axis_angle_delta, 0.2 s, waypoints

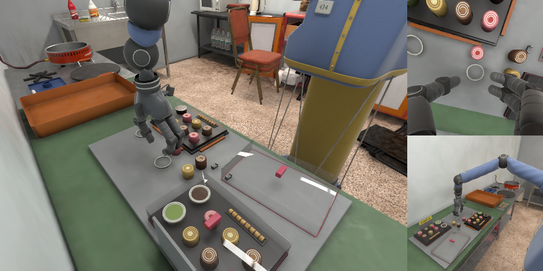R 866 -62 89, -1 0 -100, -29 96 0, 57, tips 0 -41 168, 15 39 167, -15 39 167. Camera 1048 424 490, -46 -66 -60, -81 59 -2

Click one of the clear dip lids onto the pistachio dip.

position: 0.0 0.0 -2.0; rotation: 0.02 -0.99 -0.14 0.4; gripper: 5.7; thumb: 0.0 0.1 -0.2; index: 0.0 0.0 0.0; middle: 0.0 -0.1 0.0
